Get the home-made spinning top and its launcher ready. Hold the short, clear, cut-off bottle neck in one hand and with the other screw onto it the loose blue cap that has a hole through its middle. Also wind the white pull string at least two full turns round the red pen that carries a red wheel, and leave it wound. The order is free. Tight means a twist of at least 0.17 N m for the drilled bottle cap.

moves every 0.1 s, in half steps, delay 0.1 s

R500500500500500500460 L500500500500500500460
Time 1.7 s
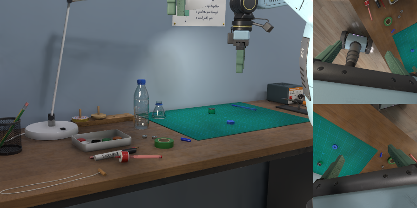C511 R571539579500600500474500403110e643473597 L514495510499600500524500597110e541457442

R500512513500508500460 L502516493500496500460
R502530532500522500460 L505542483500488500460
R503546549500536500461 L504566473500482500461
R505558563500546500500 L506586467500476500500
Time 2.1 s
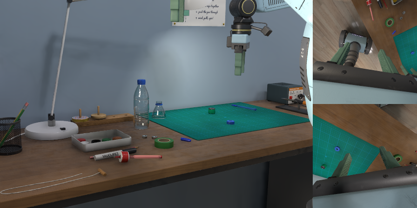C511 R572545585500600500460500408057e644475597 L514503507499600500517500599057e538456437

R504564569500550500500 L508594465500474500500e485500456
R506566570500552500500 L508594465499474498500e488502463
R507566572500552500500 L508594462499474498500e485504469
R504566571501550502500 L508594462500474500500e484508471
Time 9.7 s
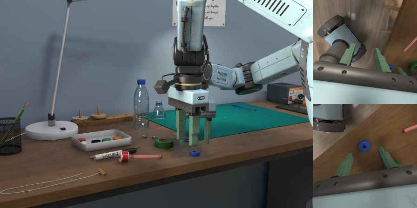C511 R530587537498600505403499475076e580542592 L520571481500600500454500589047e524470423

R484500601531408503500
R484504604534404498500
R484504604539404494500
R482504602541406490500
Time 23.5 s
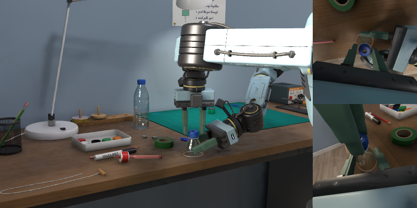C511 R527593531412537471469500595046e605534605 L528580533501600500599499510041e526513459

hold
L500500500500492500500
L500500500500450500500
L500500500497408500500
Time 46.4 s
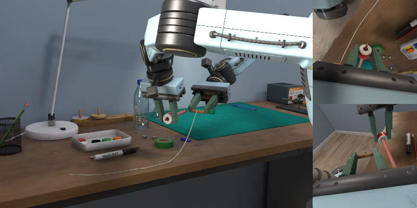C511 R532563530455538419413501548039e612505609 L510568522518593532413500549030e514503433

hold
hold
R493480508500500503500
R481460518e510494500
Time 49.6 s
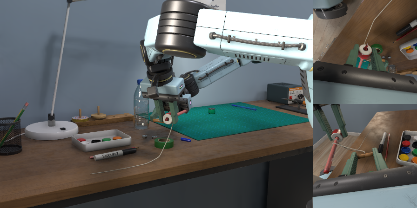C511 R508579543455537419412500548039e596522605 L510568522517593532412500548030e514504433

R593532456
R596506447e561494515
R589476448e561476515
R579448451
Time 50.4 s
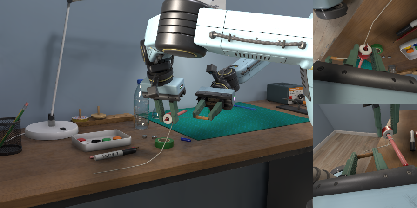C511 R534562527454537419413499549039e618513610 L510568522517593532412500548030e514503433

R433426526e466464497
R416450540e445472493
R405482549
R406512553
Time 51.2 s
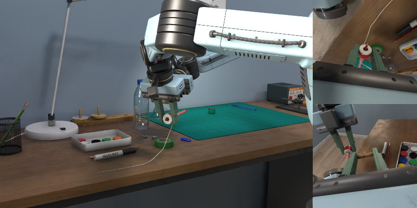C511 R503564544456537418412500548039e595515605 L510568522517593532412500548030e514503433

R535594495e511538501
R565578475e535532508
R585548459e551520512
R593518453e561504515
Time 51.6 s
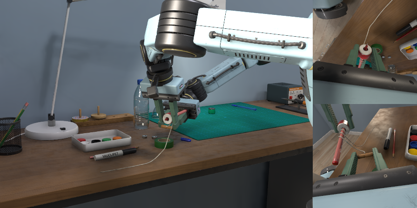C511 R515581540455537419412499548039e601522607 L510568522517593532412500548030e514503433

R591484450e564486515
R581454450e560472513
R557426459
R525408474
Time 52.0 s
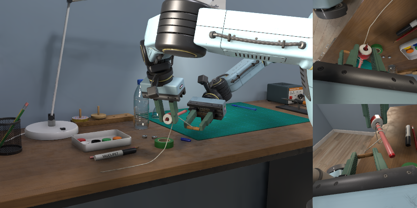C511 R532572530454537419413499549039e614517609 L510568522517593532412500548030e514504433

R483406495
R449416516
R421444533
R407476544e438482491
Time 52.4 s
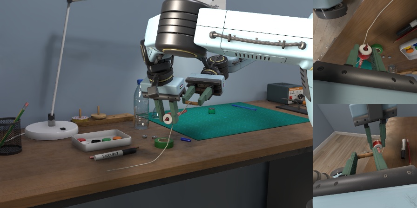C511 R523555532455537419412499548039e611510609 L510568522517593532412500548030e514503433

R409514550
R419542550
R448558537
R473558524
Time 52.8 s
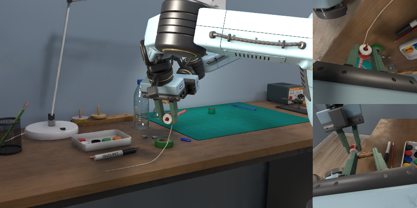C511 R506562542456537418412500548039e598513606 L510568522517593532412500548030e514503433

R492536512
R498514504
hold
hold
R502500499
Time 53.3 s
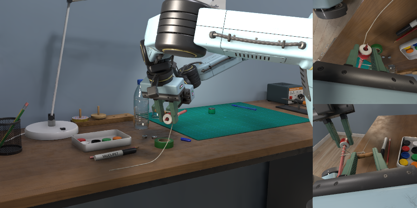C511 R505567543455537419412499548039e597516606 L510568522517593532412500548030e514503433

R503502500502502499500 L504502502500502500500
R517520505511506491500 L513518507498508501500
R533540512522512482500 L526534513495514504500
R549560516531518475500 L536550519494518505500
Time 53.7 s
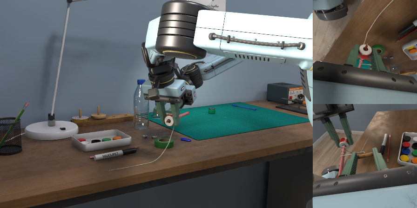C511 R509571545454546424415501552039e599513607 L513572523518594530415500553030e515505435

R558568520536520471500e511448501 L543556524492520506500
R548558518532516476500e500452497 L536550519494518505500
R537544514525512480500e489458493 L527538514495514504500
R532538510520510484500e485464491 L523530512497512503500
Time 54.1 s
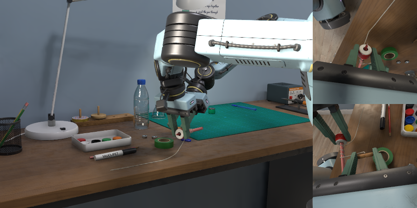C511 R519583549456570444422502563039e600503606 L521583528518596523423500564030e517510444

R530536512519510485500e495480497 L522528511497510503500
R533540515519510485500e500500500 L524536511497510503500
R534548516517510486500e501512502 L526542513497508503500
R527544514511508491500e505522503 L520538512498504501500
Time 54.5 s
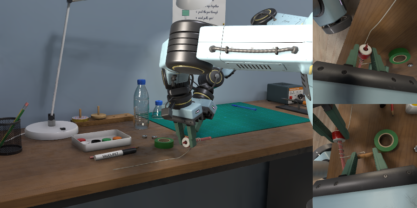C511 R526592552460581457427500569039e600502606 L526590530518597519428500569030e520514450

R518530509e512528506 L513528507
R508516504 L505514503
R501506502
hold
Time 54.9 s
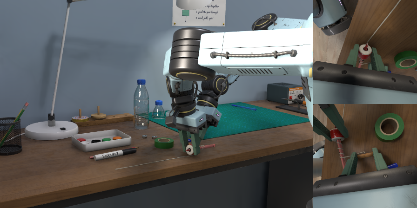C511 R528596553460582459428500570039e601505607 L527594531518597519428500570030e521517451

hold
R500500500500500500515 L500500500500500500520
hold
hold
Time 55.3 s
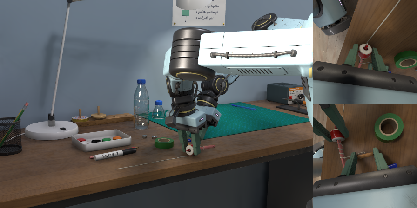C511 R528596553460582459428500570054e601505607 L527594531518597519428500570048e521517451

hold
R501496502 L500498500
R507478505e529510507 L497478497
R513456510500500500526e557518513 L495452494500500500530
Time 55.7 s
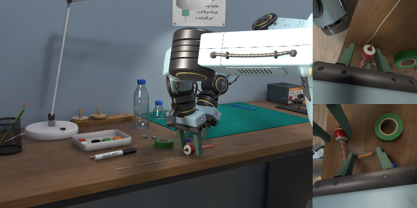C511 R529594553460582459428500570054e604506608 L527593531518597519428500570050e521516451

R524436517e578520514 L496428488
R532424518500498500500e586522510 L498418481
R540418514e589522508 L501412473
R546422509 L505414465
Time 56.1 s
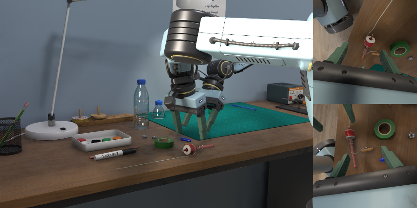C511 R535578557460582459428500570080e622511610 L527575527518597519428500569080e518504445

R543434506 L506426467
R532446505 L505440475
R518470503 L503466485
R506490501
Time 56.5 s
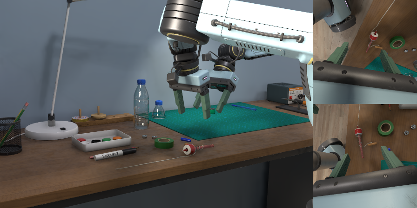C511 R542567558460582459428500570080e633513609 L528562522518597519428500569080e517496438

R500500500500500500500
L500500500
hold
hold
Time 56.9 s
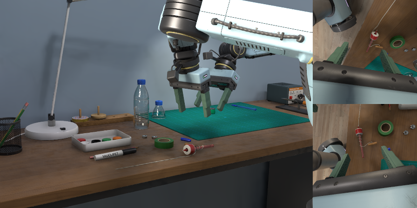C511 R542567558460582459428500570080e634513609 L528562522518597519428500569080e517496438

R500500500
hold
hold
hold
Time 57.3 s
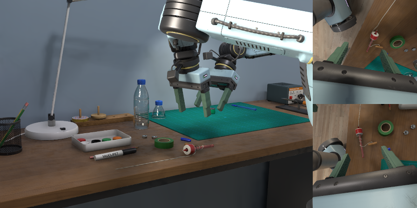C511 R542567558460582459428500570080e634513609 L528562522518597519428500569080e517496438

hold
hold
hold
hold
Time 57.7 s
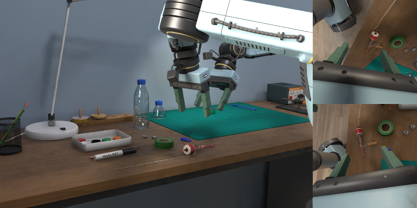C511 R542567558460582459428500570080e634513609 L528562522518597519428500569080e517496438

done
